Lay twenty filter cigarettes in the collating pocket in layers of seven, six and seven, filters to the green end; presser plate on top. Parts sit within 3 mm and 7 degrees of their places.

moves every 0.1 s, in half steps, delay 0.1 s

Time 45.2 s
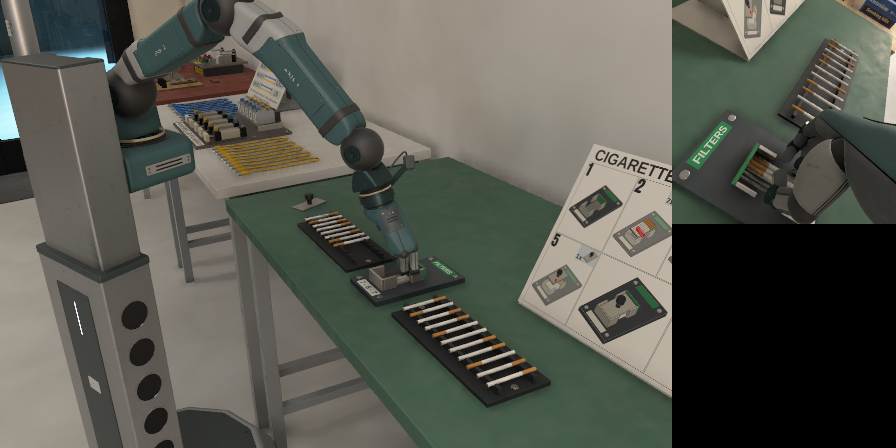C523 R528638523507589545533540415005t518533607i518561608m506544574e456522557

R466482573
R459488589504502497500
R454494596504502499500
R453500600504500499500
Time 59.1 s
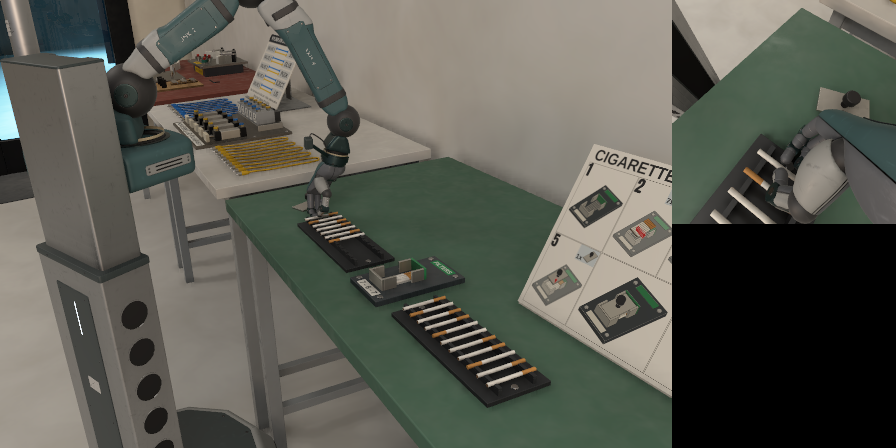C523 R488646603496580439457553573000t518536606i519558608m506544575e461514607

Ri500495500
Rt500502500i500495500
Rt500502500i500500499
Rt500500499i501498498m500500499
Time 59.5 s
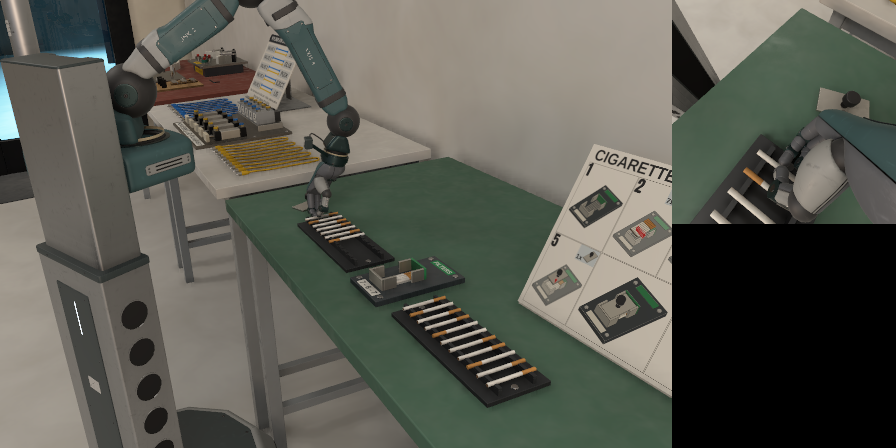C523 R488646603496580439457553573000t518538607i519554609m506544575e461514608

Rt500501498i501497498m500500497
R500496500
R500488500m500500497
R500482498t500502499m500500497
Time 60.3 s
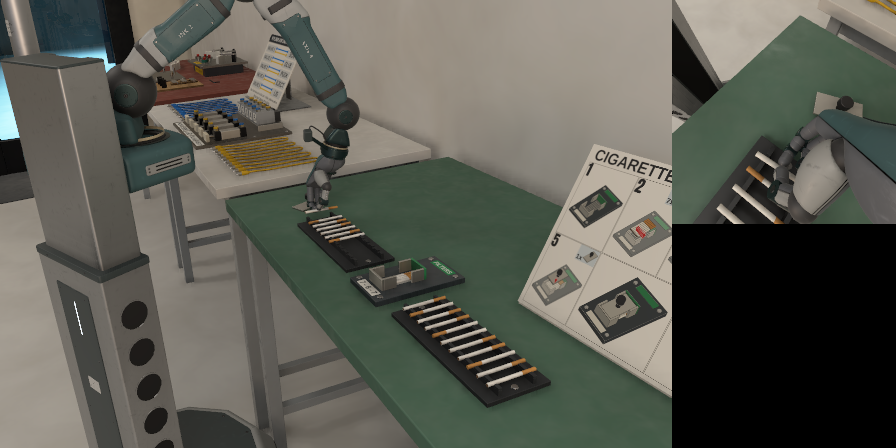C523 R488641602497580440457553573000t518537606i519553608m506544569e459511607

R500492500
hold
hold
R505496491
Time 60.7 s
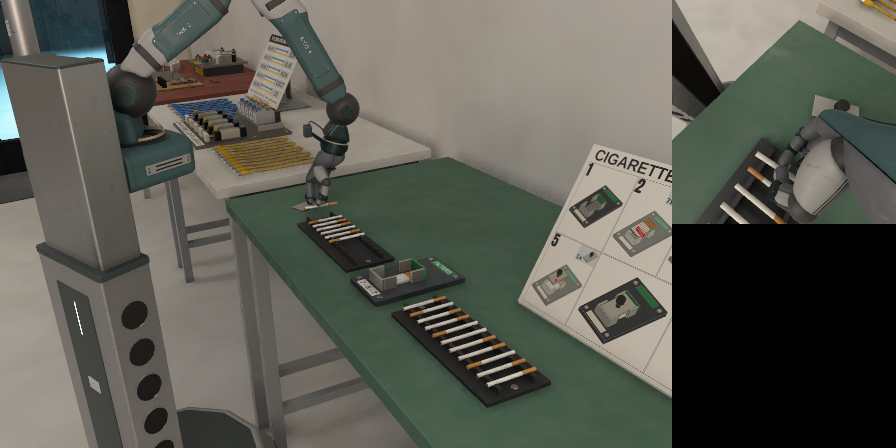C523 R488639602496580440457553573000t518537606i519553608m506544569e458510607

R511494480502502500500
R518492462502504500500
R524492443502506502500
R537494422504508499500
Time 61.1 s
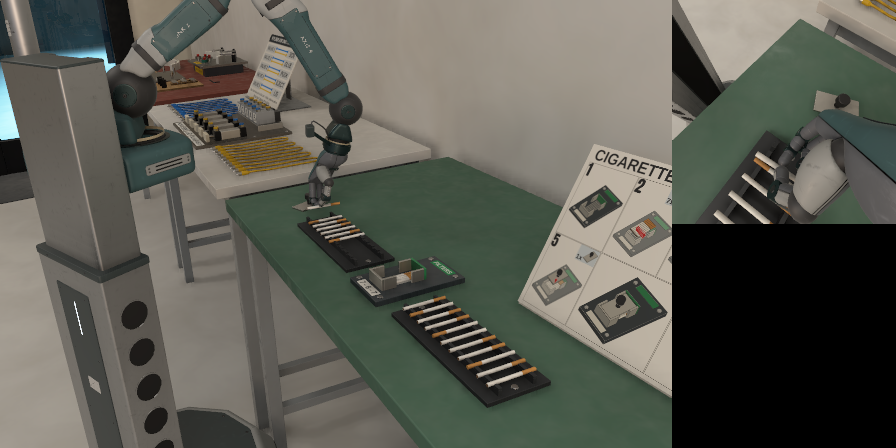C523 R490638598496580440458553574000t518537606i519553608m506544569e458510604

R545494409506508499500
R549494400506508499500
R551496396506506499500
R551496396506504497500
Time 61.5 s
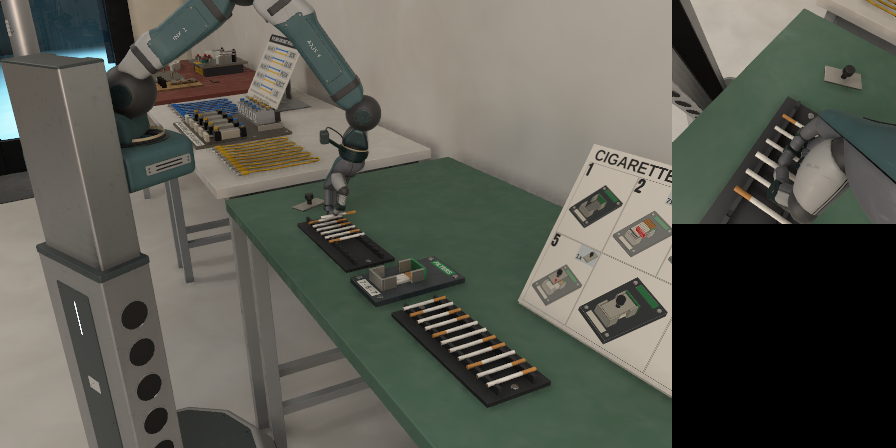C523 R499637578492583444462549578000t518537606i519553608m506544569e461513590

R551496396506502497500
R553498395506502497500
R553500397505500495500
R551500400503498495500
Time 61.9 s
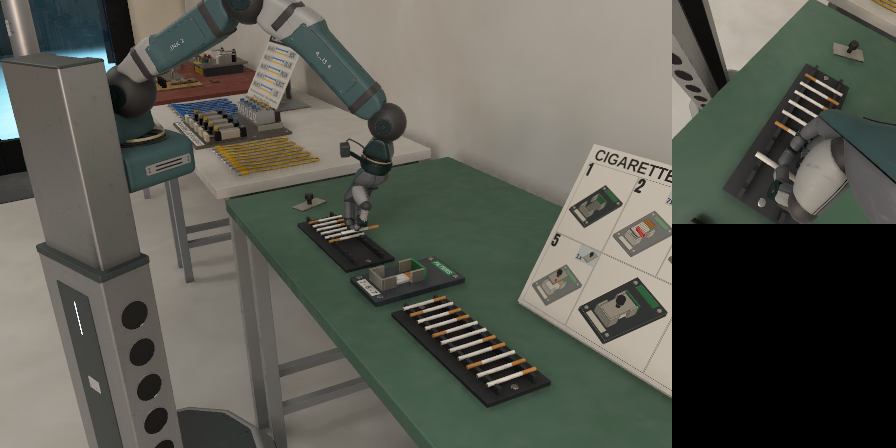C523 R510636553492585448465546582000t518537606i519553608m506544569e464521576

R546500406504498497500
R541502422504498497500
R532506439501496496500
R522506462
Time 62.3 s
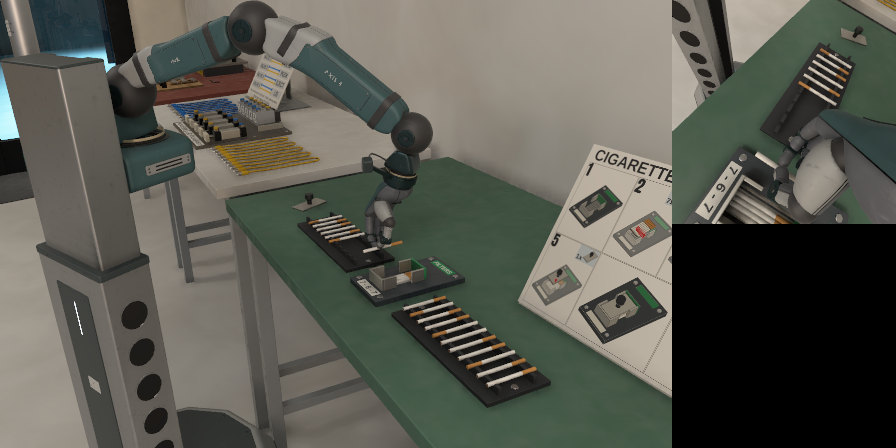C523 R520637532494587452465544583000t518537606i519553608m506544569e466535565

R515506479500498498500
R509508492
R504512499
R500508502
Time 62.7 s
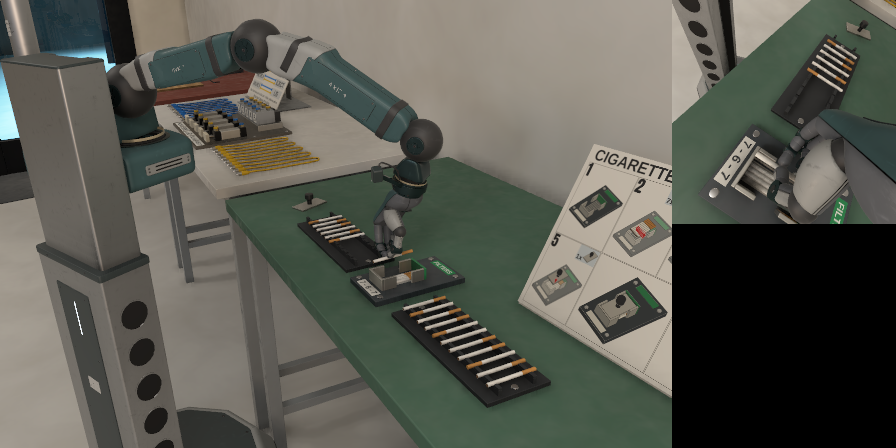C523 R523638526496588452464543583000t518537606i519553608m506544569e467541562

R500504502
hold
R500500500
hold
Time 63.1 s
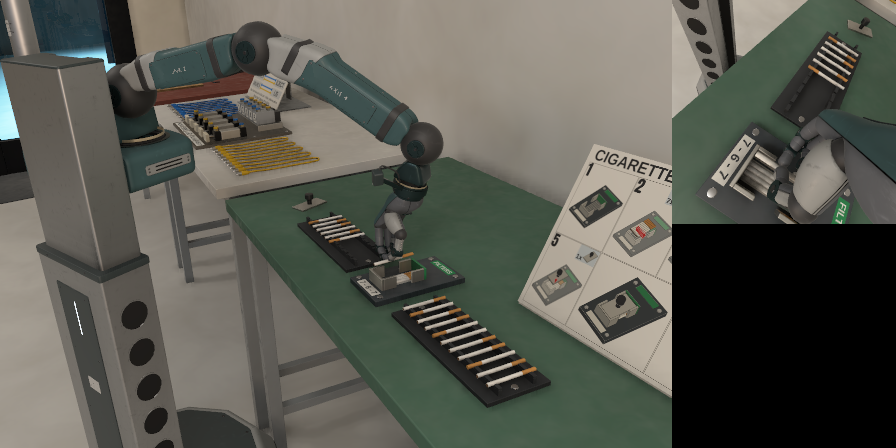C523 R523640526496588452464544583000t518537606i519553608m506544569e467542562

hold
R500508500
R500516498500500500500
R500516498
R498514500
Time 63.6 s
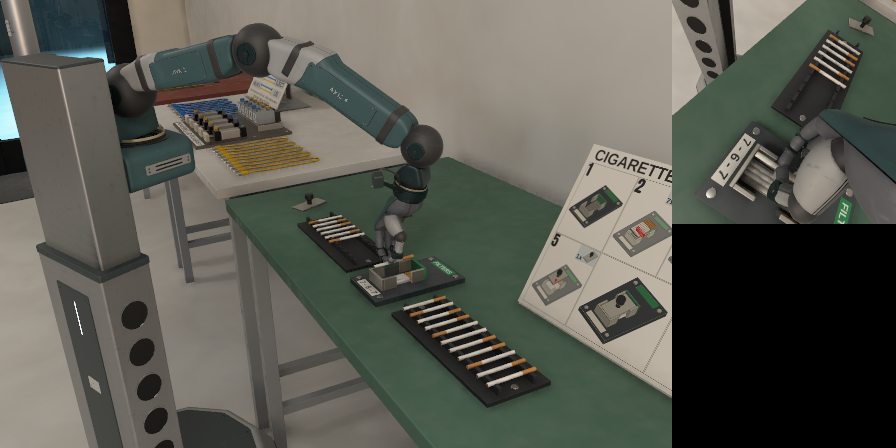C523 R523641526496588452464544583000t518537606i519553608m506544569e467543562

R500512500
R500514500
R500512500
R498510500
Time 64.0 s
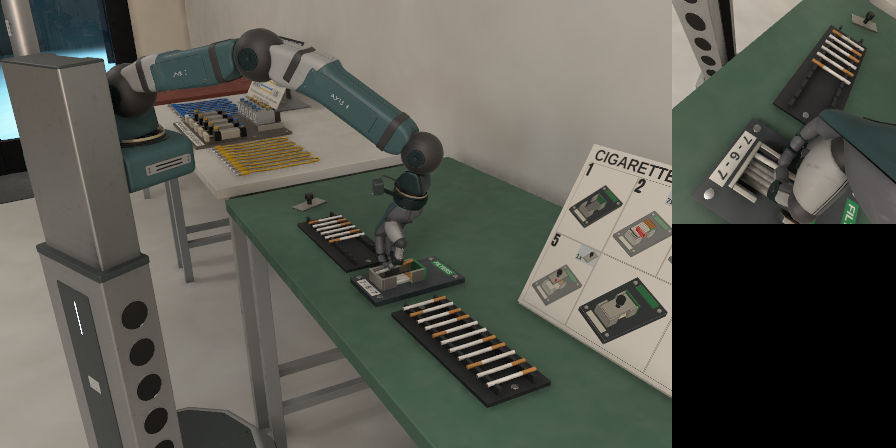C523 R523644526496588452464544583000t518537606i519553608m506544569e468545561

hold
R500504500t501502499i500499499
R500502500t500501500i500499500
Rt500499500i500501500
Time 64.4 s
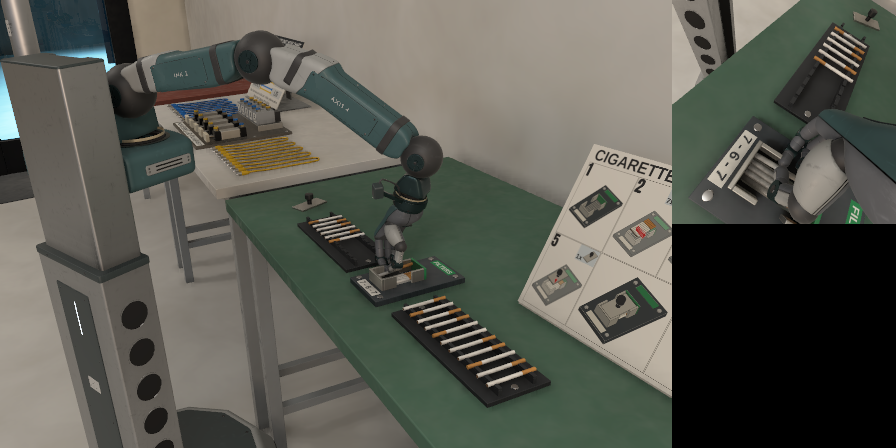C523 R523646526496588452464544583000t518537606i519553608m506544569e468546561

Rt500496501i500503500
Rt500494501i500505500
Rt500497500
Rt500500499i500504500
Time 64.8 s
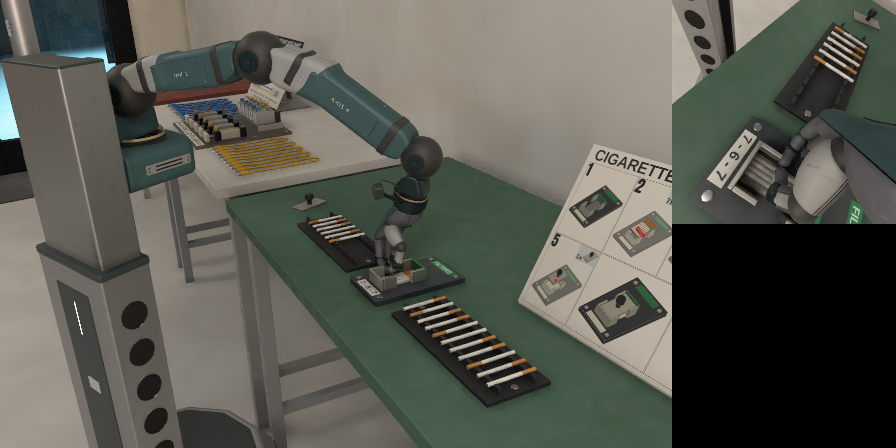C523 R523646526496588452464544583001t518534607i519555607m506544569e468546561

Ri499503500
Ri499503501
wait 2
R500496502i500503501
R500492502
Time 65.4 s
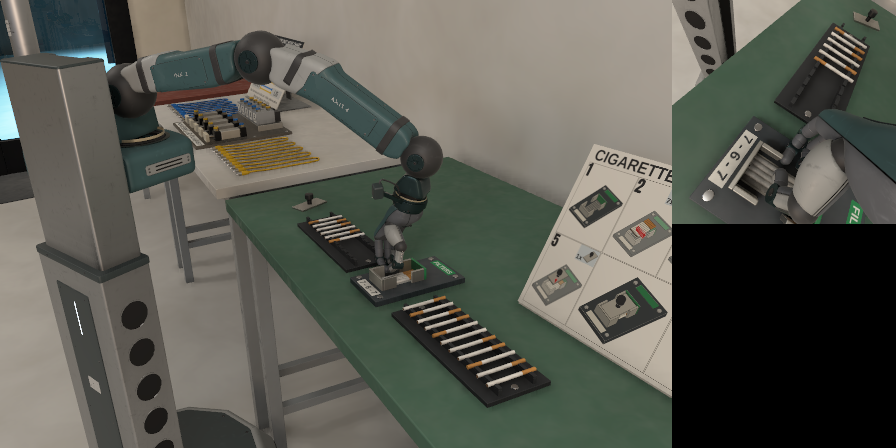C523 R523646526496588452464544583002t518534606i519558607m506544569e468546561

R500486500
R500482500m500500502
R500478500i499500500m500500504
R498474502m500500504
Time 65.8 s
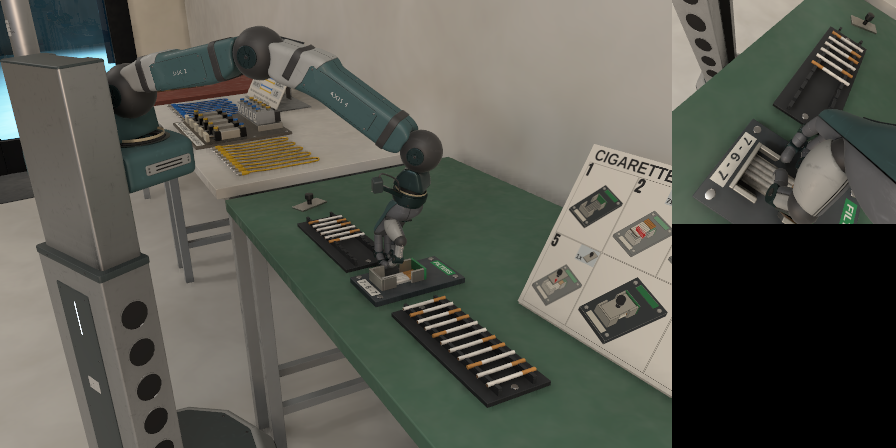C523 R523642526496588452464544583003t518534606i519561608m506544571e467543562

R494478511m500500503
R490484524m500500502
R481488544498502502500
R471490566496504503500
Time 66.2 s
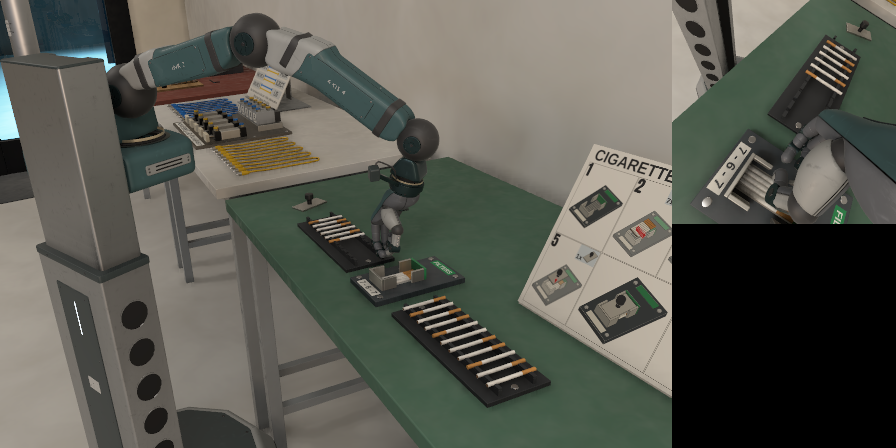C523 R522638529496587452464544582004t518534606i518561608m506544573e467538563

R459492589496502503500
R449492604495502505500
R447494611495500505500
R447498613494498503500
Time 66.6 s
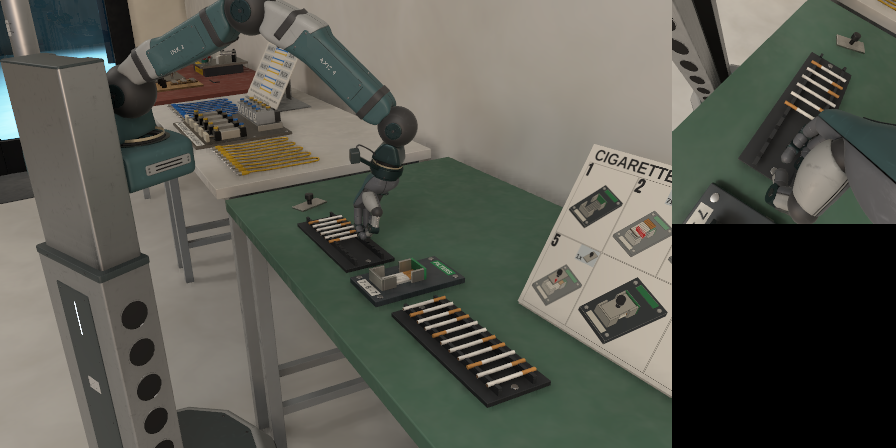C523 R512636550493586449465546582004t518534606i518561608m506544574e464525573

R445500613494498503500
R445500611495496505500
R446502609495494505500
R449506602494492503500
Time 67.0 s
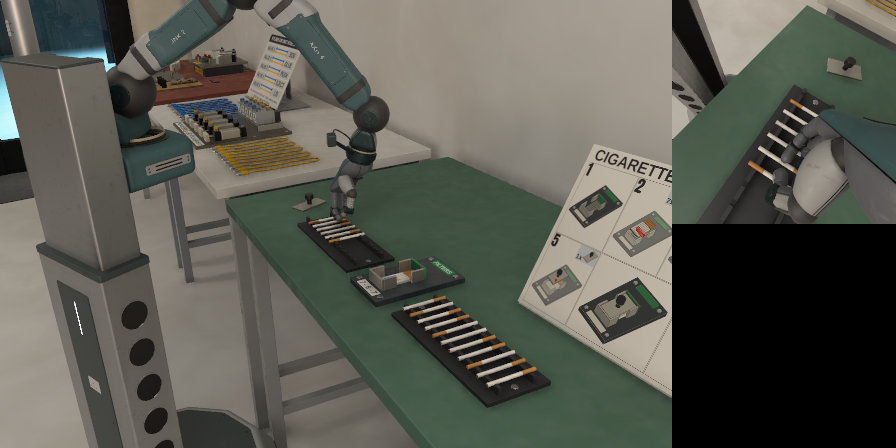C523 R500636576493583445462549578004t518534606i518561608m506544574e461514588

R457508587494492501500
R464508569496494501500
R475510545498494502500
R486512523498496502500
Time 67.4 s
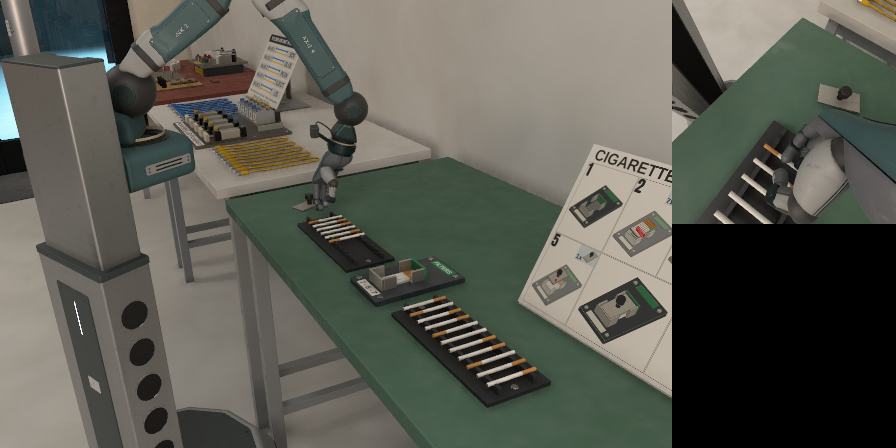C523 R491638595495581441457552574004t518534606i518561608m506544574e458510601

R495514507
R500512498
R501508496
hold
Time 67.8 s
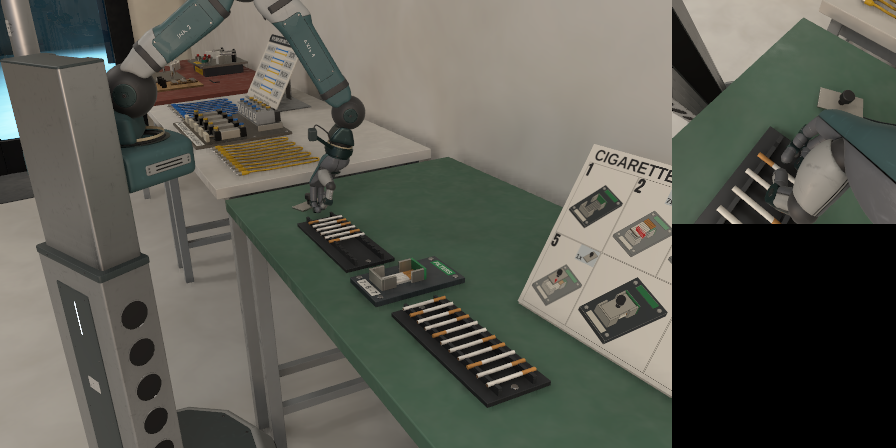C523 R490640597495580441456552573004t518534606i518561608m506544574e459511603

R500502498
hold
hold
hold
R500512500
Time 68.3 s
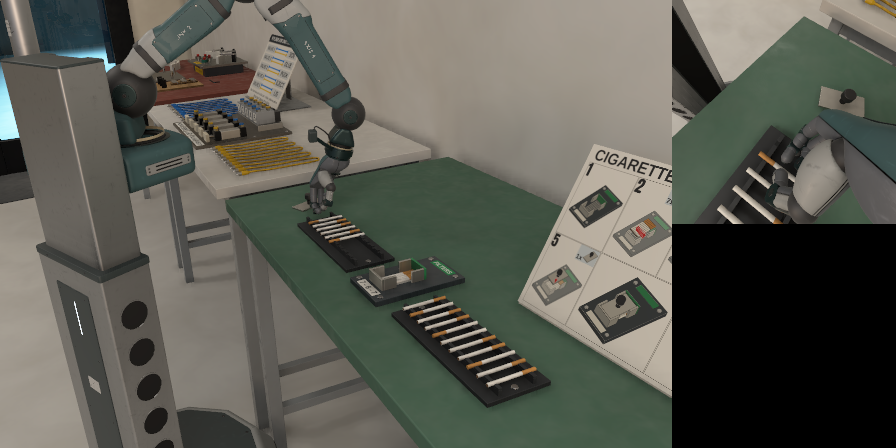C523 R490641597495580441456551574004t518534606i518561608m506544574e459512603

R500524500
R502524500
R502518500
R500512500
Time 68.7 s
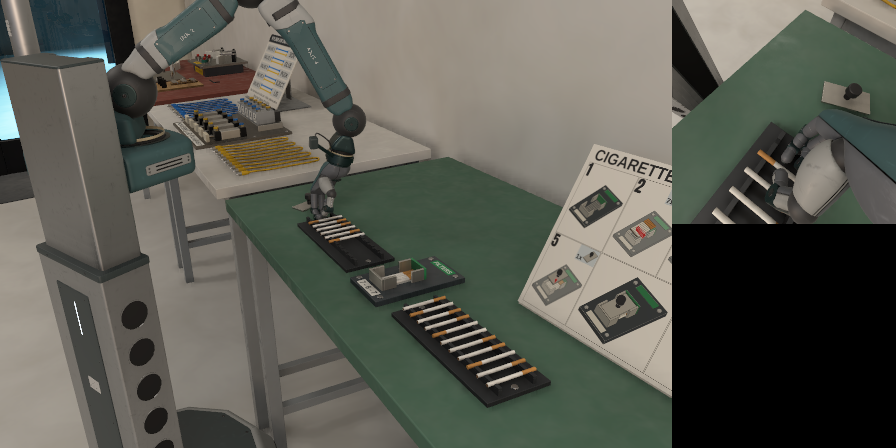C523 R490645597495580441456551574004t518534606i518561608m506544574e461514603

hold
R502506502
hold
Rt500504501i500496501
